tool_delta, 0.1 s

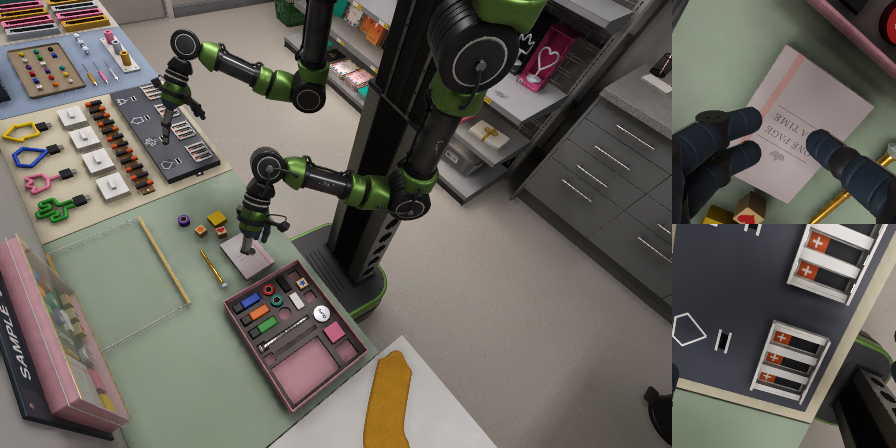R -342 772 869, 0 100 0, 45 0 89, 126, tips 0 -75 146, 12 74 147, -12 74 147. L -78 803 497, 2 100 1, -34 1 -94, 27, tips 0 22 146, 12 -22 147, -12 -21 147. Base. Camera 1730, 13 80 58, 99 -16 0

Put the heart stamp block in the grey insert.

R500500500500500500500t500500500i500500500m500500500 L439488500499499549499t500500500i500500500m500500500 B500500500
